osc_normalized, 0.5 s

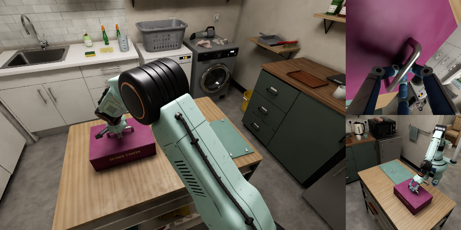R 657 65 126, 44 -13 -89, 86 -21 46, 0, tips 0 -8 145, 5 2 144, -6 2 143. Base. Head -34 41. Camera 39 162 724, 62 -42 -66, -57 -82 0

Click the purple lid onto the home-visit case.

[0.001, -0.003, -0.001, 0.000, 0.000, 0.000, 0.83, 0.000, -0.211, 0.080, 0.209, 0.125, 0.116, -0.205, 0.119, 0.115, 0.000, 0.000, 0.000, 0.000, 0.000]
